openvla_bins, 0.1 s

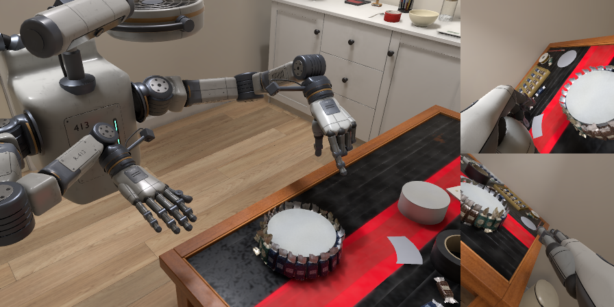R -141 149 847, 26 92 29, 70 3 -72, 29, tips 55 104 75, 27 143 97, 4 153 102, -17 145 97, -40 123 85. L 226 16 906, 15 91 38, -28 -33 90, 70, tips 15 13 123, 16 -102 125, 6 -44 74, -10 -40 66, -21 -39 59. Camera 1423, 0 -84 -54

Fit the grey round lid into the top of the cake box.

done
